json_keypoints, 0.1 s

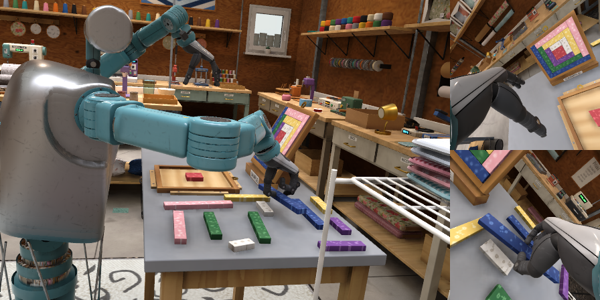R 552 -328 48, 0 0 -100, 99 -12 0, 11, tips 17 28 107, 18 65 108, 6 43 65. L 510 114 312, 0 0 -100, -100 0 0, 96, tips 15 12 123, 21 -106 124, 4 -106 125. Base. Camera -106 -1160 411, 48 85 -23, 87 -48 8
{"right": {"points": [552.0, -328.2, 167.6, 536.9, -326.4, 47.6, 567.9, -330.3, 47.7], "thumb": [17.3, 27.7, 106.8], "index": [17.9, 64.5, 107.8], "middle": [6.3, 43.4, 64.8]}, "left": {"points": [510.5, 114.2, 431.9, 452.5, 114.1, 311.9, 568.5, 114.2, 311.9], "thumb": [15.2, 12.0, 123.1], "index": [21.2, -105.7, 124.2], "middle": [4.1, -106.2, 125.3]}, "base": [0.0, 0.0, 0.000]}

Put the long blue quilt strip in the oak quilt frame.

{"right": {"points": [543.6, -280.9, 177.4, 533.6, -280.9, 57.4, 553.6, -280.2, 57.4], "thumb": [17.2, 31.6, 104.9], "index": [18.8, 58.6, 105.4], "middle": [6.3, 44.4, 63.0]}, "left": {"points": [510.4, 114.3, 431.8, 452.4, 114.2, 311.8, 568.4, 114.2, 311.8]}, "base": [0.0, -0.2, 0.000]}
